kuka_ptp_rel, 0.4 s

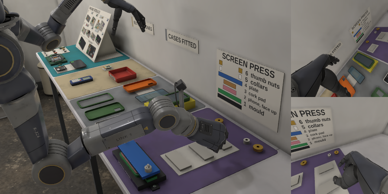R joints 0 14 14 90 9 -55 36, 585 -249 74, 38 46 -80, 76 -65 -2, 20, tips 15 22 124, 15 71 125, 7 44 74, -10 40 66, -21 39 59. L joints 45 67 -45 92 56 -95 6, 555 251 312, 0 -1 -100, -95 31 0, 96, tips 15 12 123, 21 -106 124, 4 -106 125, -13 -107 122, -28 -104 102. Torso joints 665. Base. Camera 107 -877 610, 36 82 -44, 89 -44 -9

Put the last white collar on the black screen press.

R: PTP_REL {A1 -4.99, A2 16.36, A3 1.91, A4 -21.85, A5 -20.28, A6 5.43, A7 16.34}
R: GRIP(20.5)
L: PTP_REL {A1 0.01, A2 0.12, A3 0.09, A4 0.10, A5 0.09, A6 -0.15, A7 0.09}
SET_torso({t1 -0.9})
